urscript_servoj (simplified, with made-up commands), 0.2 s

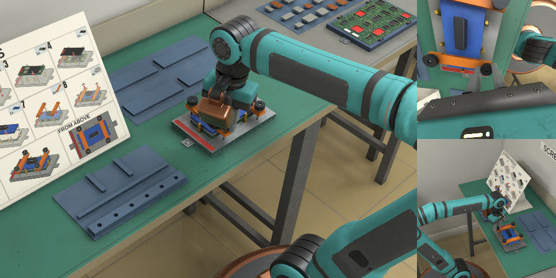R joints -12 -31 129 0 81 -109, 340 59 62, 1 0 -100, -86 -52 -1, 23. Camera -451 742 984, 57 -46 -68, -58 -81 6
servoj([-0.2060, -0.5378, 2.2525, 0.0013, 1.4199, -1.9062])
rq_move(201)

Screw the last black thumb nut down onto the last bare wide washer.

servoj([-0.2083, -0.5361, 2.2511, -0.0025, 1.4251, -1.3138])
rq_move(212)
